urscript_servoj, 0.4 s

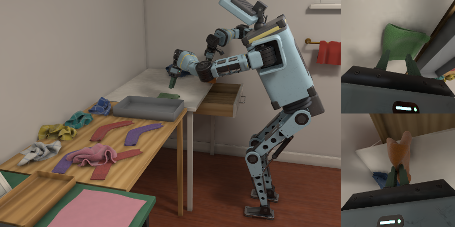R joints 126 57 -101 118 72 -99 61, 485 -339 926, 17 -37 -91, 5 93 -37, 9. L joints 99 7 -67 65 45 -101 48, 645 89 867, 24 21 -95, -2 98 22, 43. Torso joints 391. Base. Camera 2 2107 1489, 29 -89 -36, -95 -30 -2
servoj([2.1964, 0.9917, -1.7546, 2.0591, 1.2603, -1.7197, 1.0702]) # right
rq_move(235) # right
servoj([1.7273, 0.1285, -1.1627, 1.1418, 0.7823, -1.7552, 0.8434]) # left
rq_move(155) # left
set_torso([0.391])
set_base([0.000, 0.000, 0.0000])

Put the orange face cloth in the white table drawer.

servoj([2.2269, 1.1523, -1.7998, 2.2448, 1.2384, -1.7289, 1.1044]) # right
rq_move(245) # right
servoj([1.7327, 0.0915, -1.1686, 1.0813, 0.7724, -1.7292, 0.8326]) # left
set_torso([0.390])
